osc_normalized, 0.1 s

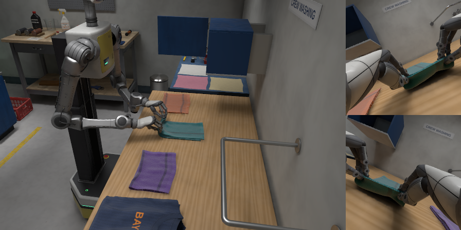R 472 -176 855, 62 31 -72, 75 5 66, 0, tips 16 36 134, 25 52 135, 9 53 136, -11 51 131. L 472 -35 853, 62 -30 -72, -75 4 -66, 0, tips 17 -40 134, 25 -52 135, 2 -52 136, -12 -50 131. Base. Camera 752 -1504 1749, -13 85 -51, 99 15 1

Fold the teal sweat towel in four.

[-0.024, -0.003, -0.042, -0.001, -0.004, 0.001, 1.00, 0.000, 0.000, 0.000, 0.000, 0.000, 0.000, 0.000, 0.000, 0.000, 0.000, 0.000, 0.000, -0.024, -0.001, -0.043, 0.000, 0.000, 0.000, 1.00, 0.000, 0.000, 0.000, 0.000, 0.000, 0.000, 0.000, 0.000, 0.000, 0.000, 0.000, 0.000, 0.000, 0.000, 0.000]
